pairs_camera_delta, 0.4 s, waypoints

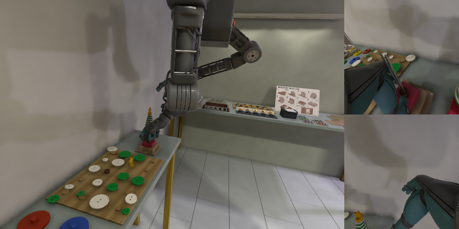R -44 -145 1165, -49 85 -17, -84 -42 34, 96, tips 15 -12 123, 21 106 124, 4 106 125, -13 107 122. L -124 137 968, -21 84 50, 78 -16 60, 19, tips 17 -23 107, 17 -71 108, 6 -43 73, -10 -40 64. Base. Camera 479, 7 -95 -30

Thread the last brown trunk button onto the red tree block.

R: position x=+0 y=+0 z=-1 | L: position x=-39 y=+17 z=-131 rotation rx=+1.5 ry=-2.6 rz=+1.0 grip=-1 thumb thumb_x=+0 thumb_y=+0 thumb_z=+0 index index_x=+0 index_y=+0 index_z=+0 middle middle_x=+0 middle_y=-1 middle_z=+2 ring ring_x=+0 ring_y=+0 ring_z=+1 | base forward=+0 left=+0 turn_left=+0.0
